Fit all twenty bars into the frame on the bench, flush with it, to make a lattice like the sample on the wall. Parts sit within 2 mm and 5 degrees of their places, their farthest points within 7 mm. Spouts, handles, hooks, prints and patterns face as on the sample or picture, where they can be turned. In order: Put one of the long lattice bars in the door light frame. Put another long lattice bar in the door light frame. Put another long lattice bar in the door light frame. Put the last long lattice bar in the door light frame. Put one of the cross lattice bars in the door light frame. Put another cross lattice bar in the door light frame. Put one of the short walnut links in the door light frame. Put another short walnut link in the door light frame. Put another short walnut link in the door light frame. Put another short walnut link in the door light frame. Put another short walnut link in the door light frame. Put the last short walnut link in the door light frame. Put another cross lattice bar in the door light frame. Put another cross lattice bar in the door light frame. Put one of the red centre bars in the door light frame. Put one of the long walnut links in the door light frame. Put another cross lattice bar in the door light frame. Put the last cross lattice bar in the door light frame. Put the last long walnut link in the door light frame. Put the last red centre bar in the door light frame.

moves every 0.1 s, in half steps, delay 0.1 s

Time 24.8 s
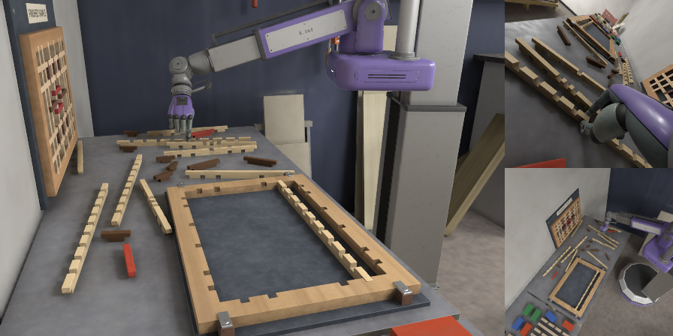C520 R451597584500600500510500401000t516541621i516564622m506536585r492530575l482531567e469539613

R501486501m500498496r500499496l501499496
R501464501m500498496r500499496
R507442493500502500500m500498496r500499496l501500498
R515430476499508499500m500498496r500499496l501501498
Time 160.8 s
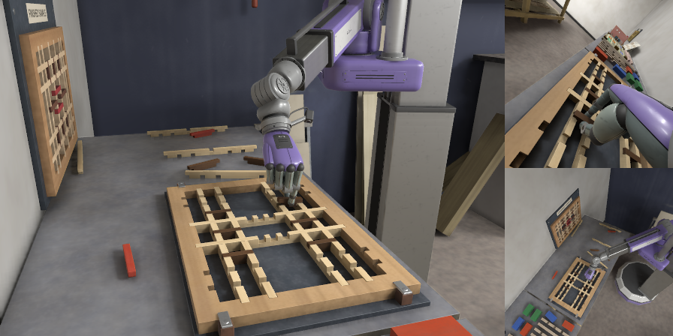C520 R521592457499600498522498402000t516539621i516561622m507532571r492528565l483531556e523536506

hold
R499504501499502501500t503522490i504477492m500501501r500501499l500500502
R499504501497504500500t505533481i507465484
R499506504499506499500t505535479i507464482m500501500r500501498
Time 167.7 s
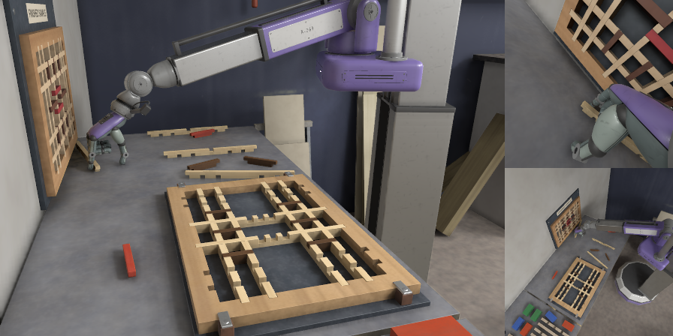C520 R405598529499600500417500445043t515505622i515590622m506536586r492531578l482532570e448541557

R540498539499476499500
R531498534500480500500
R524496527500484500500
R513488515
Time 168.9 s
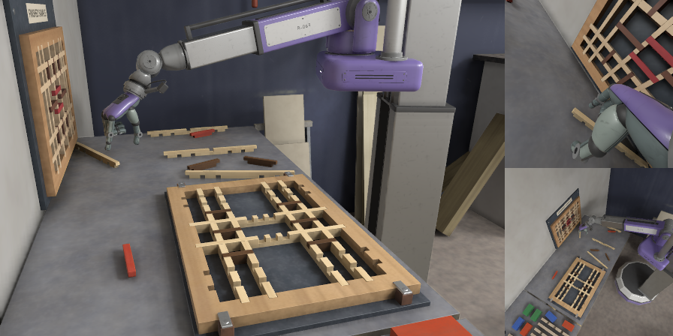C520 R413586537500600500428500431043t515505622i515590622m506536586r492531578l482532570e454531569

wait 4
R504496501
hold
hold
hold
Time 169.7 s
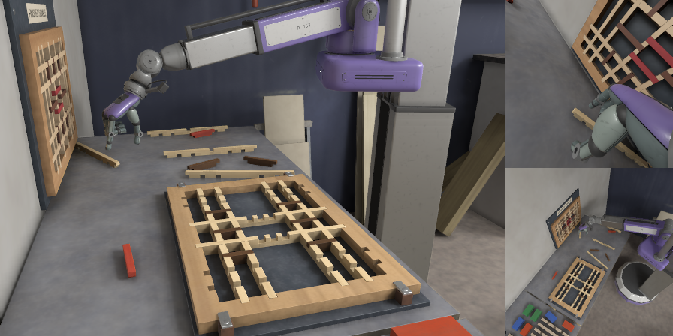C520 R413586537500600500428500431043t515505622i515590622m506536586r492531578l482532570e454531569

hold
Rt500498500i501502500m499502505
Rt500494500i503506499m498514520
Rt500489500i506511498m499536533
Rt500487500i506511498m500556530
Ri505507498m501548516
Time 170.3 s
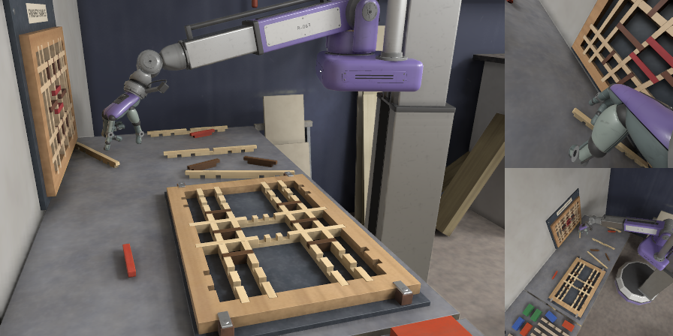C520 R413586537500600500428500431067t515497622i520598621m504559614r492531578l482532570e454531569

Rm502534503
Rm501517499
hold
R500498503t500501500i500498501m500498500
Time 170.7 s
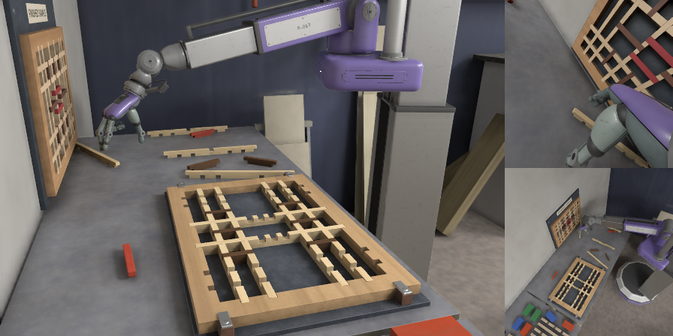C520 R413586537500600500428500431093t515490622i523603619m506604623r492531578l482532570e454531569

R494498506t500505500i500495502m500492500
R489500509500498500500t500508500i500493502m500489500
R483502511t500510500i500491503m500489500
R480502511500498500500t500511500i500490502m500489500
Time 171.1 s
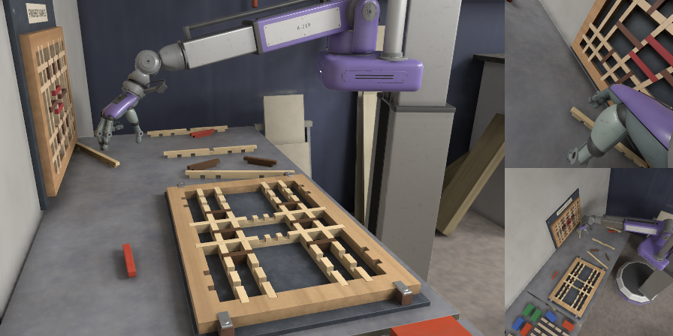C520 R412587538500600500429500430085t515496622i523597621m506595623r492531578l482532570e453531569

R479502513t500511500i500491502m500489500
R477502514t500510500i500490501m500489500
R479504516500498500500t500509500i500490500m500489500
R480502514t500507500i500490500m500489500
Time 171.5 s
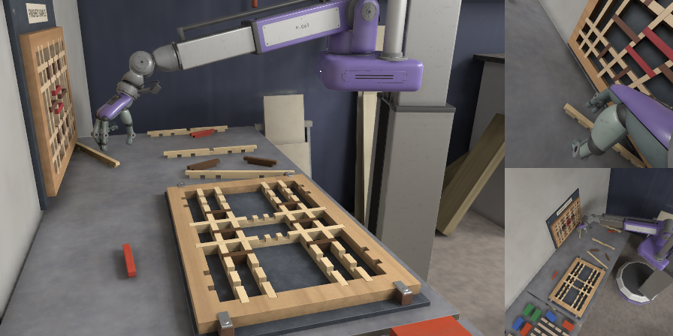C520 R407588541500600500429500430059t515509622i523585623m506581623r492531578l482532570e448532571

R480502514t500506500i500491500m500489500
R480502514t500506500i500491500m500494500
R480504514500498500500t500507500i500492500m500494500
R479502513t500508500i500493500m500496500
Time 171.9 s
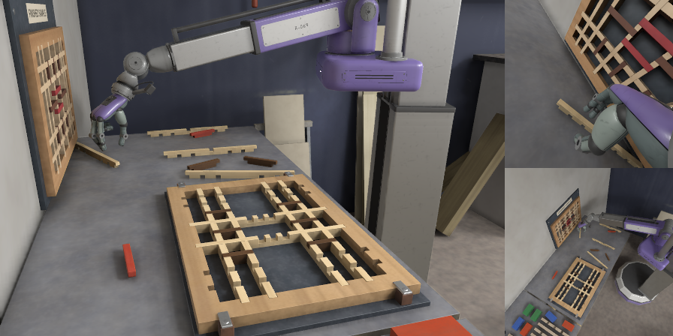C520 R403589543500600500430500429039t515517622i523573623m506570623r492531578l482532570e444533573

R479502513t500508500i500495500
R479502513t500504500
R480502514500498500500t500505500
R479502516t500506498i500496499m500497499r500500499l500501500
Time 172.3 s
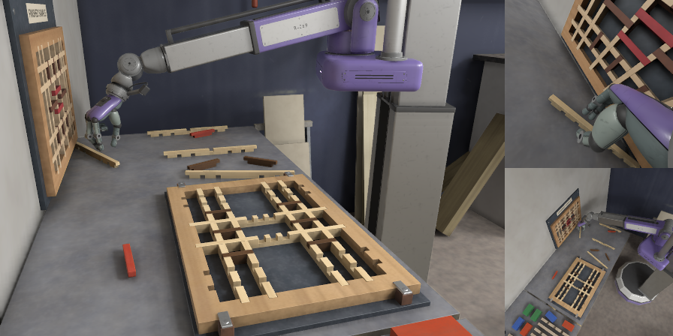C520 R399590545500600500430500428026t515525623i523567623m506566623r492531578l482532570e439534575

R479502516t500503500i500499500m501500500
R480502514499498501500t500501500
R482502513i500502500m500501500l500500501
R483502511
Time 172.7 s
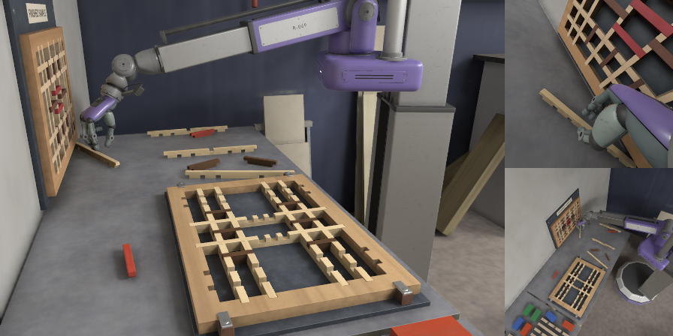C520 R394591548500600500431500427022t515529622i523565623m507566623r492531578l482533570e435535578

R483502511
R485502510500498500500
R489500509
R492500509
